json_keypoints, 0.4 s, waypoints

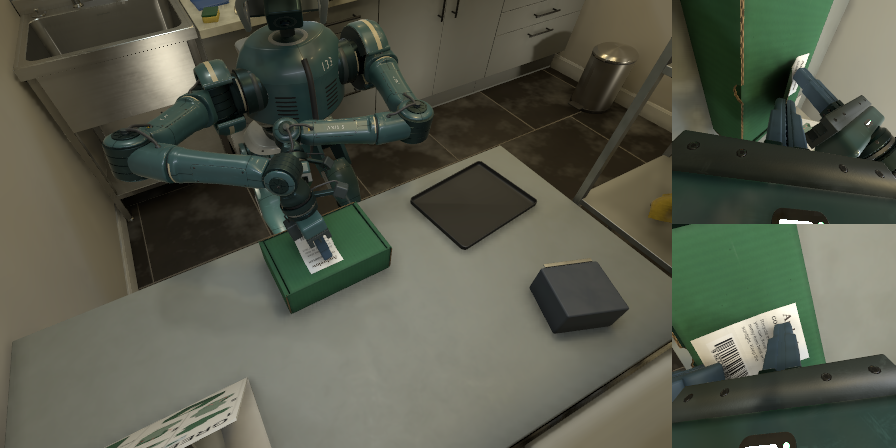R 523 -153 889, 27 20 -94, 96 -6 26, 0. L 441 -160 909, 83 -20 -52, 53 1 85, 0. Base. Camera 973 -321 1542, -59 26 -76, 45 89 -5
{"right": {"points": [490.8, -177.1, 1002.4, 513.2, -152.7, 886.6, 532.5, -153.9, 891.8]}, "left": {"points": [341.6, -135.1, 971.2, 446.7, -159.5, 917.7, 436.1, -159.6, 900.7]}, "base": [0.0, 0.0, 0.000]}

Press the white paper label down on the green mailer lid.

{"right": {"points": [491.9, -177.2, 995.5, 513.1, -153.0, 879.4, 532.5, -154.2, 884.5]}, "left": {"points": [341.5, -135.3, 971.1, 449.2, -159.6, 921.9, 433.2, -159.8, 896.2]}, "base": [0.0, -0.1, 0.000]}
